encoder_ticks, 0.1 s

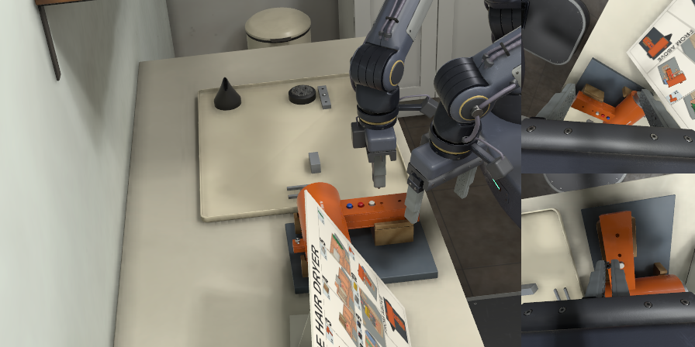R joints -47 49 -9 93 -10 52 51, 399 83 890, -1 0 -100, 5 100 0, 8. L joints 1 -1 -11 120 -10 55 -69, 344 278 977, 10 -18 -98, 88 47 0, 90. Torso joints 484. Base. Camera 617 1322 1810, -1 -81 -58, -99 7 -9
1510,2611,1942,3103,1933,2639,2624,8,2057,2031,1928,3408,1930,2674,1268,90,484,0,0,2048

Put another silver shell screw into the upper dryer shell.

1502,2642,1954,3075,1932,2642,2616,7,2057,2031,1928,3408,1930,2674,1267,90,484,0,0,2048
